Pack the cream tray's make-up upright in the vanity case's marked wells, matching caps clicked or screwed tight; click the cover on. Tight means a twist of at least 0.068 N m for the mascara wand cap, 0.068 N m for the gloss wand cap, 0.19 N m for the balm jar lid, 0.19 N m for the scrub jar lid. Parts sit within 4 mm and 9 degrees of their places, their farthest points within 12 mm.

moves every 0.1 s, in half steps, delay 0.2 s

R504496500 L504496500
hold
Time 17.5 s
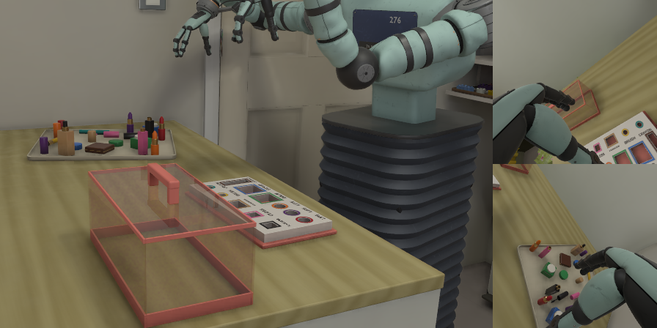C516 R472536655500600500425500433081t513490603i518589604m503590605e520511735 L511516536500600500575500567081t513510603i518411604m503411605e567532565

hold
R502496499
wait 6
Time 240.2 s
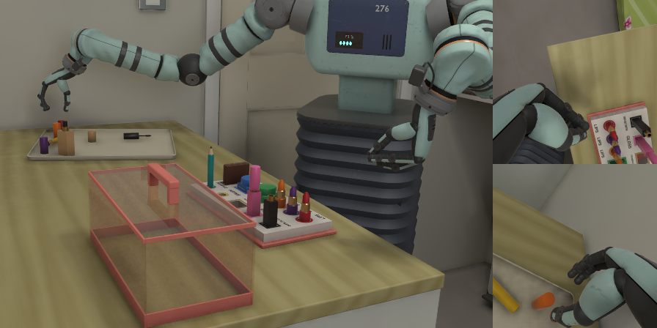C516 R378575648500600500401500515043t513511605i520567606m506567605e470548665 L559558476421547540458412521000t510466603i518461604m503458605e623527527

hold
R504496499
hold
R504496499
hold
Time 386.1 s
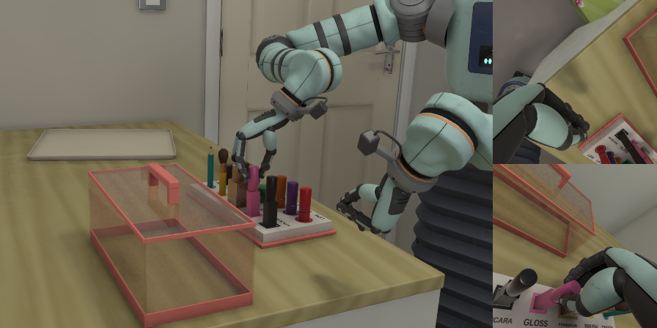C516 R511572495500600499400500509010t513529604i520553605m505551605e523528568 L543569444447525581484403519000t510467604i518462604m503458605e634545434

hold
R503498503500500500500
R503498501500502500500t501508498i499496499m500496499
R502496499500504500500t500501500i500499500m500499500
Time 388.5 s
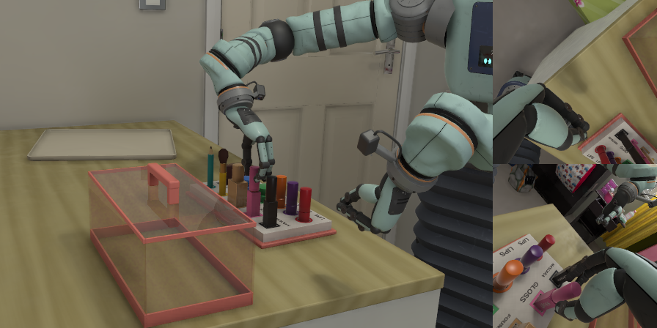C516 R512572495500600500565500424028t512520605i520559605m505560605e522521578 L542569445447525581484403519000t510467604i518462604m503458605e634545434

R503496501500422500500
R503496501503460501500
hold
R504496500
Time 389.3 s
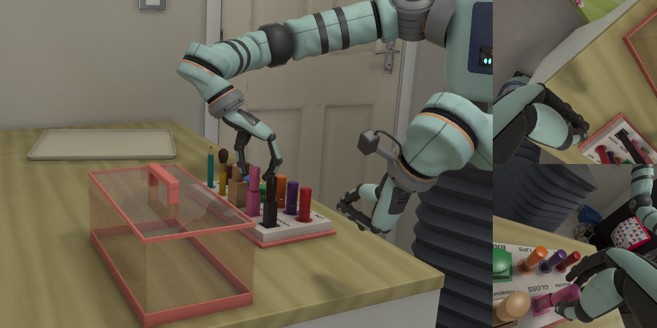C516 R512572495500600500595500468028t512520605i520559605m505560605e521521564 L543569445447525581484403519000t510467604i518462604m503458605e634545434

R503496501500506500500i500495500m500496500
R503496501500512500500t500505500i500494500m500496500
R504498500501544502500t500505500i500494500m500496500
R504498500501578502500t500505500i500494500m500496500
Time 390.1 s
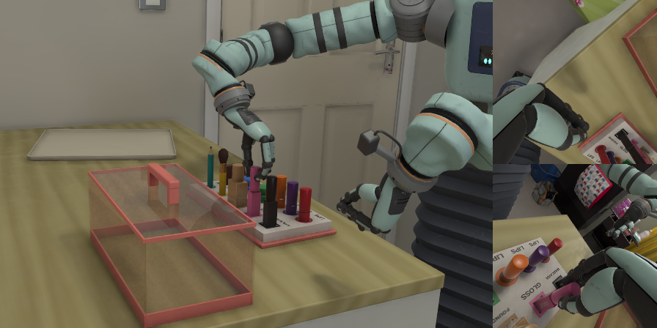C516 R512572495499600501552501414014t512525605i521551606m505552606e523520581 L543568445447525581484403519000t510467604i518462604m503458605e634545434

R502498499498596501500t502519494i498491497m500496497
R504496500498594501500i498491497m500494497
R504496500498594501500t502515495
R502496499498596501500
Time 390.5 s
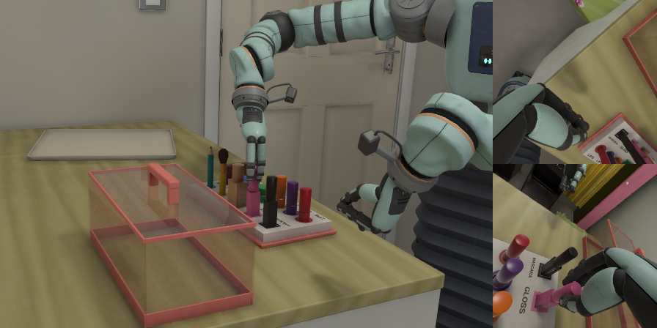C516 R512572496500600501482501402010t511529604i520550606m505552605e524515590 L543569444447525581484403519000t510467604i518462604m503458605e634545434

R500496500498596501500
R502496499500596500500 Li501498500
R502496499501596502500
R502496499501596502500
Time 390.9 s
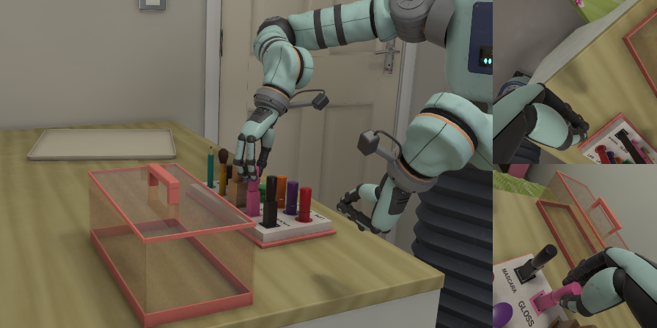C516 R512572496501600500421501439010t511529604i520550606m505552605e524521585 L543569445447525581484403519000t510467604i518462604m503458605e634545434

R502496499501596502500
R503498501503590501500
R504496500503554501500
R504496499503518501500
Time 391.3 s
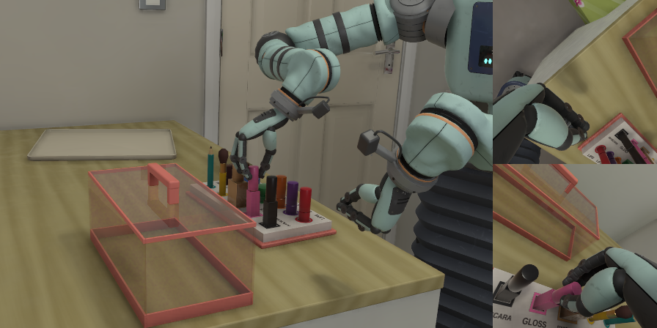C516 R511572496500600499400500506010t511529604i520550606m505552605e523527569 L543569444447525581484403519000t510467604i518462604m503458605e634545434

R503496501
hold
hold
hold
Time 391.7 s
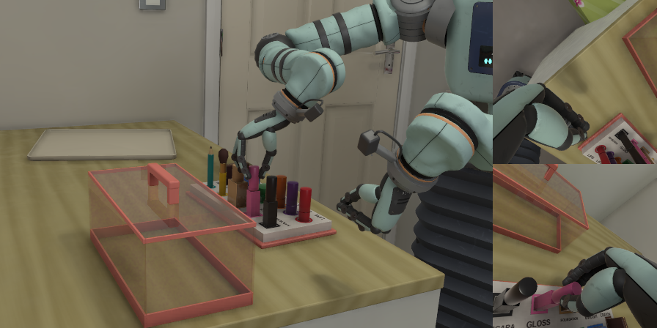C516 R512572495500600500401500513010t511529604i520550606m505552605e523527566 L543568445447525581484403519000t510467604i518462604m503458605e634545434

R503496501500502500500t502508498i499496499m500496499 Li500498500
R503498501500504500500t499500500i500499500m500499500
Rt500499500i500501500m500501500
R503496501500496500500t500499500i500502500m500502500
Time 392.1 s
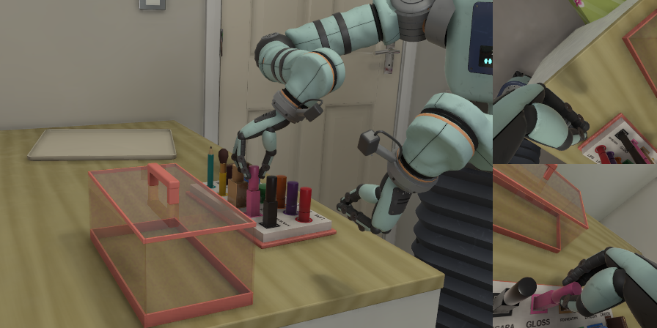C516 R512572495500600500401500515011t511528605i521551606m505553605e523527566 L543569444447525581484403519000t510467604i518462604m503458605e634545434

R503496501500490500500t501498500i500503500m500502500
R502496499500482500500t501498500i500503500m500503500
R502498499500454500500t501492500i499508500m500507500
R503498501500422500500t501494500m500506500
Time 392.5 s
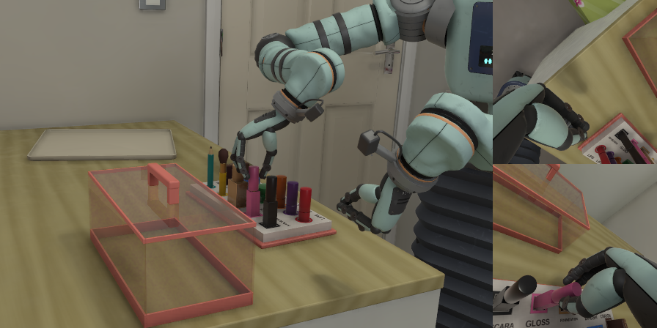C516 R511572495500600500400500507016t511525605i521553606m505555605e523527568 L543569444447525581484403519000t510467604i518462604m503458605e634545434

R503498503500408500500i500504500m500502500
R503496501500404500500t501498500e504464569
R502496499498404501500
R502494499498404501500
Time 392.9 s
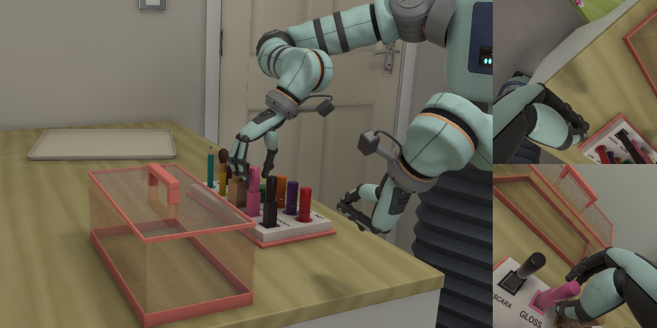C516 R512572496500600501416501446028t512520605i520560606m505560605e524523582 L543568445447525581484403519000t510467604i518462604m503458605e634545434

R502496499500404500500
R502496499499404498500
R502494499499404498500
R502494499497406499500
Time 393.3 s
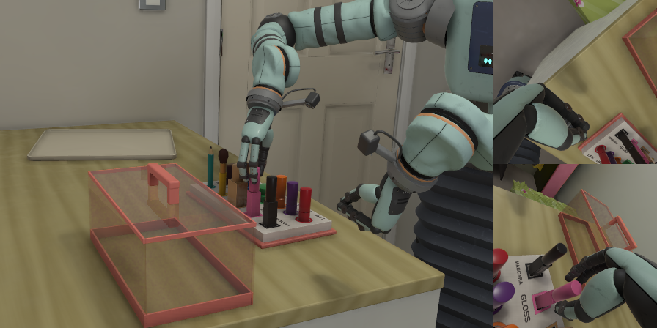C516 R512573495500600502474502403028t512519605i521559606m505559605e524515590 L543569445447525581484403519000t510467604i518462604m503458605e634545434

R502494499497406499500
R502494499499406498500
R504496499500404500500
R506496498500404500500
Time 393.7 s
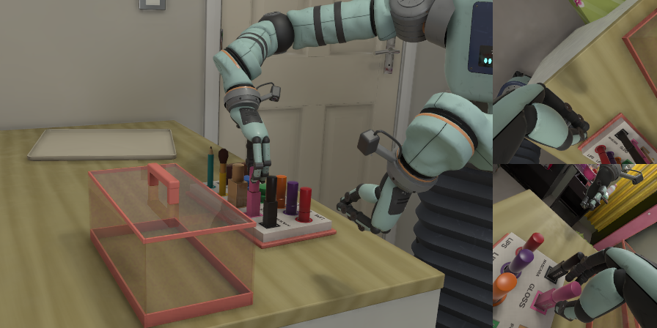C516 R511572496500600501544501410028t512519605i521559606m505559605e523518583 L543569445447525581484403519000t510467604i518462604m503458605e634545434

R504496500500406500500
R504496500500412500500
R504496500503444501500
R503496501503480501500
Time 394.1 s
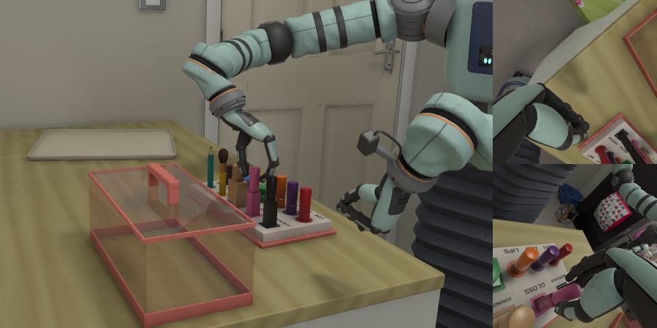C516 R512572495500600499592499460028t512519605i521559606m505559605e521521567 L542569444447525581484403519000t510467604i518462604m503458605e634545434

hold
hold
hold
hold
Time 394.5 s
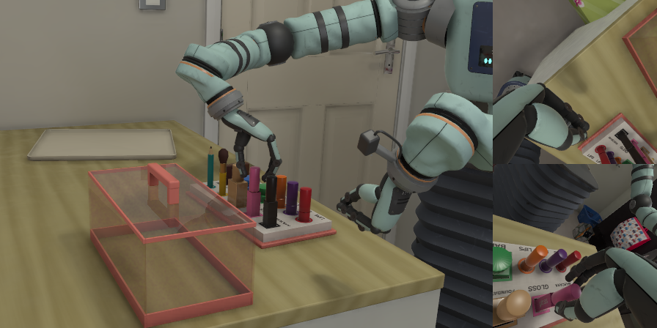C516 R512572496500600500595500469028t512519605i521559606m505559605e521520564 L543568445447525581484403519000t510467604i518462604m503458605e634545434

R504496499501502502500t500507500i499492500m500495500
R504496499501506502500
R503496501500506500500i500492499m500495500
R503496501500512500500t500506500i500492499m500494500
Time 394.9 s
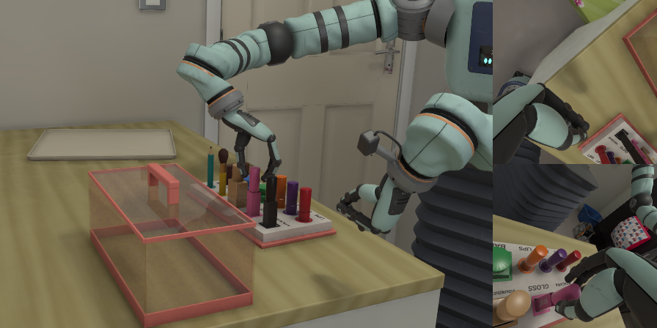C516 R512572495499600500594501467019t512524605i520554606m505556606e521520565 L543569444447525581484403519000t510467604i518461604m503458605e634545434

R503496501500544500500t500506500i500493500m500495500
R503498501500578500500t501501500i500499500m500494500 Lt502497500
R503498501498592501500t501506498i499497499m500498499
R503498501498596501500t502512496i499495497m500496497
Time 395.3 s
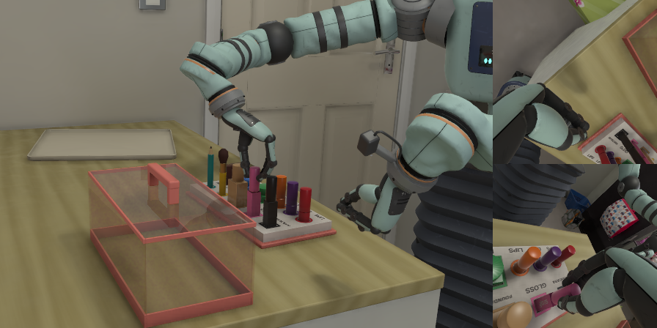C516 R512572495500600501578501438012t512526606i521549606m505552606e521520573 L543569444447525581484403519000t510466604i518461604m503458605e634545434

R502498499498596501500t502518494i498492497m500494497 Li500499500
R502498499498594501500t503517494m500493497
R503498501500594500500i498492497
R503496501500596500500 Lt501498499
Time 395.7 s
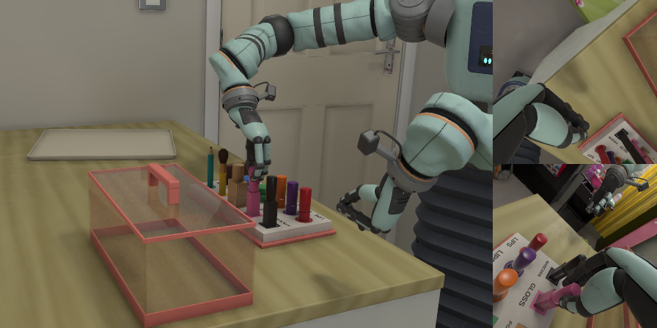C516 R512572495499600501517501402010t512528605i520549606m506552605e523516587 L543568445447525581484403519000t510466604i518461604m503458605e634545434

R504496500498596501500 Li500498500
R502498499498596501500
R500496500498596501500
R500496500499596503500
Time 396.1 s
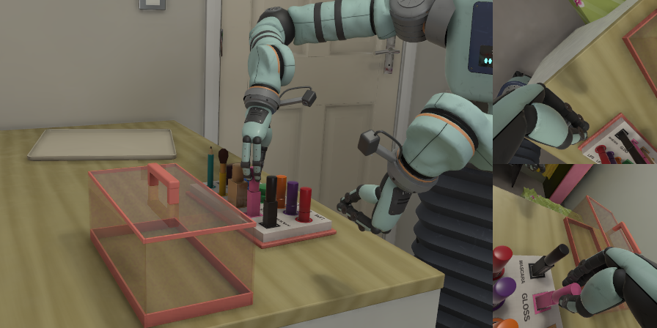C516 R512572495501600501448501415010t512528604i520549606m506552605e524515588 L543569445447525581484403519000t510467604i518461604m503458605e634545434

R502496499501596502500
R502496499501596502500
R503498501503596501500
R503496501503590501500
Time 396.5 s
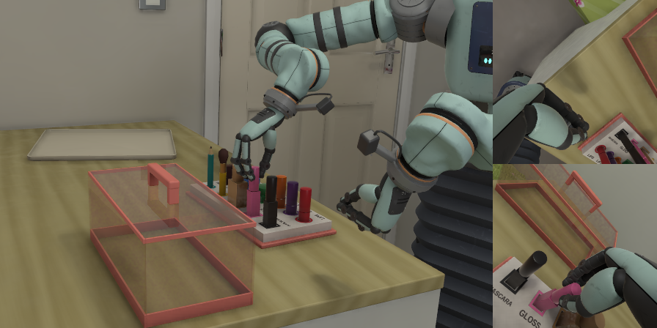C516 R511572495500600499404500471010t512528604i520549606m506552606e523523577 L543569445447525581484403519000t510467604i518461604m503458605e634545434

R504496499503554503500
R504496499503518501500m499492496
hold
Li501498500
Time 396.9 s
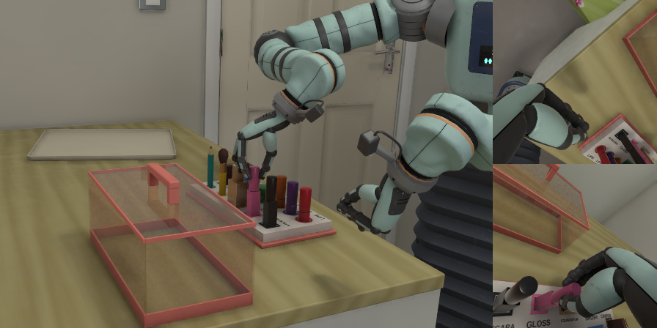C516 R512572495500600500401500513010t512528604i520549606m506552605e522525566 L543569444447525581484403519000t510467604i518461604m503458605e634545434

hold
hold
R503498501500502500500t501508498i499496499m500496499
R503498501500504500500t500501500i500500501m500500501
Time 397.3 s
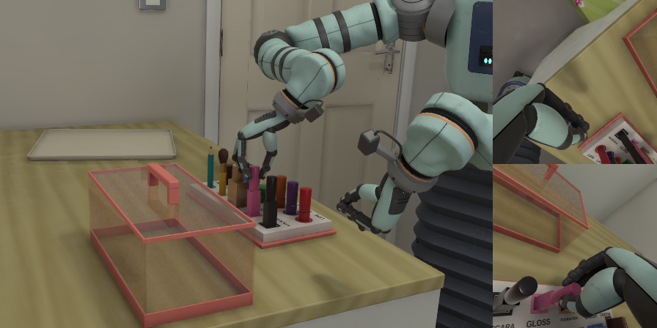C516 R512572495500600500401500513010t512528604i520549606m505551605e522525566 L543569444447525581484403519000t510466604i518462604m503458605e634545434

Rt500499500i500501500m500501500
R503496501500496500500t500499499i500501499m500501499
R503496501500490500500t500498500i500502499m500502499
R503496501500482500500t500498500i500503500m500503500
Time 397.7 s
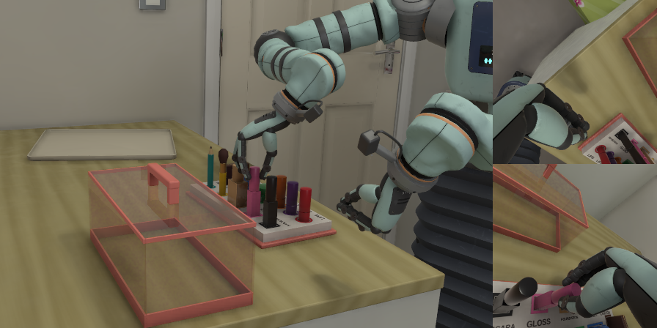C516 R512572495500600500401500514014t512526605i520550606m505553606e522525566 L543569444447525581484403519000t510466604i518462604m503458605e634545434

R502498499500454500500t501493500i500510500m500508500
R502498499500422500500t501494500i500508500m500506500
R503496501500408500500t501496500m500503500 Li500498500
R503494501498404501500
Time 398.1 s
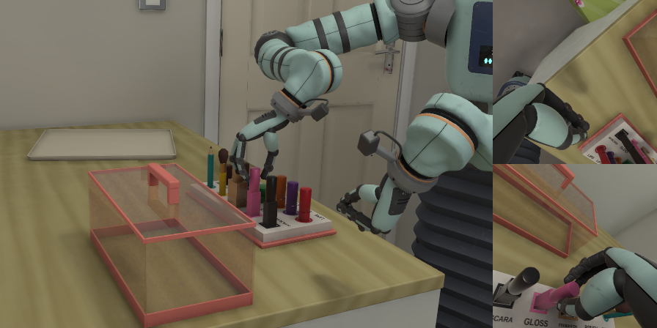C516 R512573495500600501402501479026t512521605i520558606m505560605e523525575 L543569444447525581484403519000t510466604i518462604m503458605e634545434

R503496501498404501500
R502496499500404500500
R502496499499404498500
R502496499499404498500
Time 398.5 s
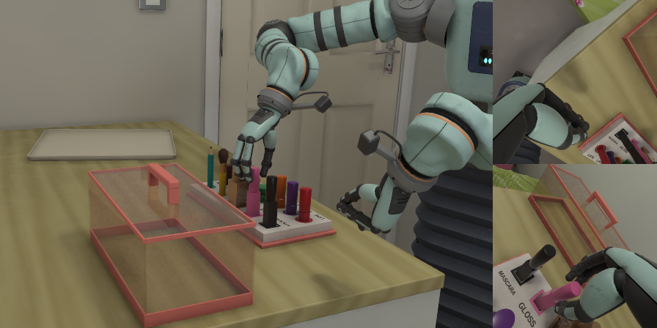C516 R512572496499600501441501419028t513519605i520560605m505560605e524519588 L543568445447525581484403519000t510466604i518462604m503458605e634545434

R502496499497406499500
R502494499497406499500
R502494499499406498500
R502494499500404500500
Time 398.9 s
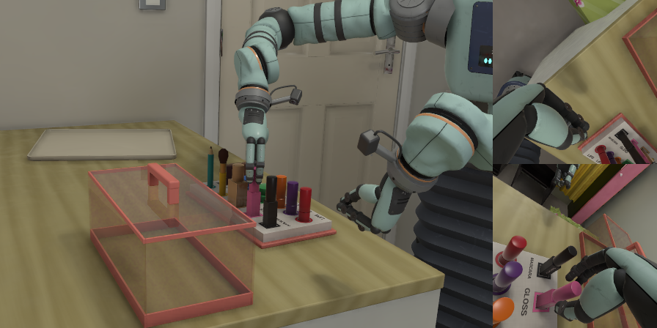C516 R512573496500600501509501400028t513519605i520560605m505560605e523515588 L543569445447525581484403519000t510466604i518462604m503458605e634545434

R504496499500404500500
R506496498500404500500
R504496500500404500500
R504496500500412500500
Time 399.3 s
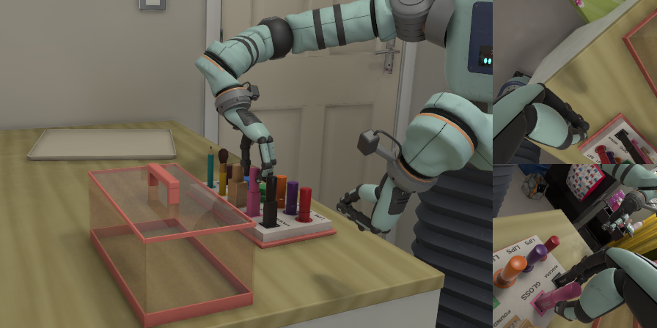C516 R512572495500600500573500432028t513519605i520560605m505560605e522520575 L542569445447525581484403519000t510466604i518462604m503458605e634545434

R504496499503446501500
R503496501503480501500
R503496503
hold
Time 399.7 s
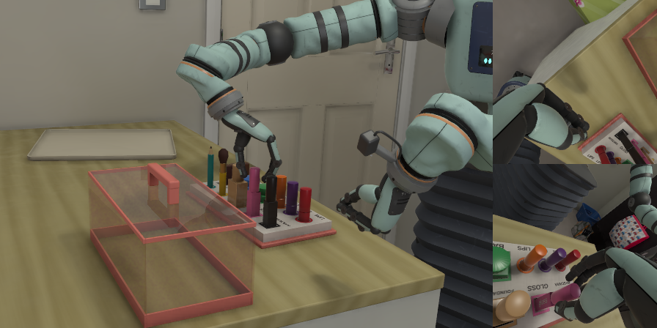C516 R512572495500600500595500468028t513519605i520560605m505560605e521520564 L543569444447525581484403519000t510466604i518461604m503458605e634545434

hold
hold
R504496499501504502500t500506500i500494500m500495500
R504496499501506502500
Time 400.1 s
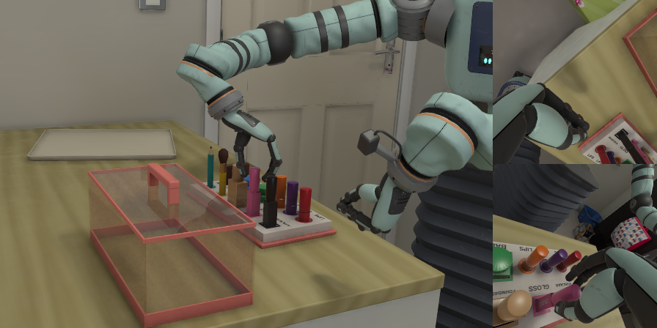C516 R512572495500600500595500468028t513519605i520560605m505560605e521520564 L543569445447525581484403519000t510466604i518461604m503458605e634545434

R503496501500506500500i500494500m500495500
R503496501500512500500t500505500i499494500m500495500
R503498501500546500500t500505500i500494500m500495500
R503498501500582500500t500505500i500494500m500494500
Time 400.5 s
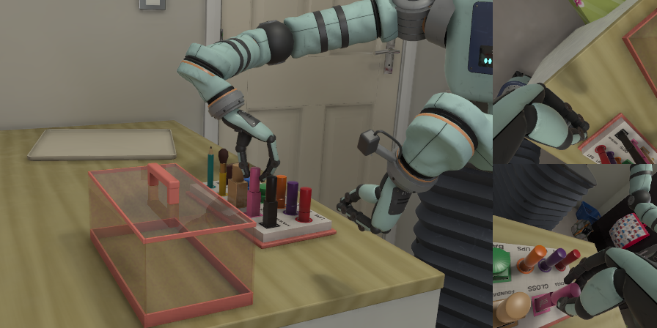C516 R512572495500600500593501462016t513525605i520553606m505554605e521520566 L543569445447525581484403519000t510466604i518461604m503458605e634545434

R503498501498598501500t500503499i500498499m500499499
R501498502498602501500t501509497i499497498m500497498e509478574
R501498502498602501500t502515495i498495498m500495497
R502498499498602501500t503516495i498493498m500493497
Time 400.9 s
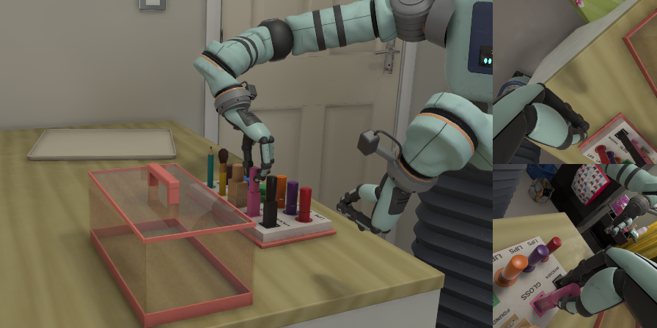C516 R512572495499600501548501412012t512526605i521550605m505552605e522518582 L543568445447525581484403519000t510466604i518461604m503458605e634545434

R504496499498600501500i498492498m499492497
R506498500500600500500i499492497
R504498500500600500500
R500496500498602501500
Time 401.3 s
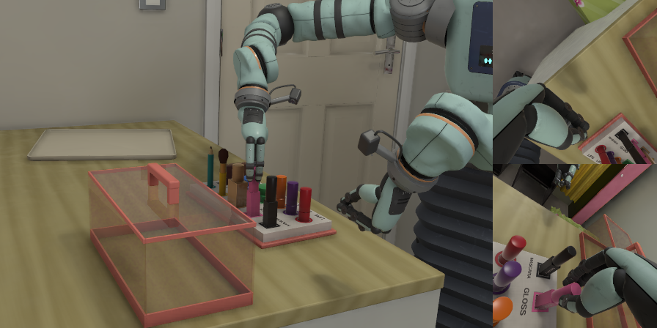C516 R512573495500600502473502404010t511528604i520549605m505552605e523512589 L543569444447525581484403519000t510466604i518461604m503458605e634545434

R500496500497604503500
R500496500499596503500 Li500499500
R500494500499560503500t508514495i498495498m500491496
hold
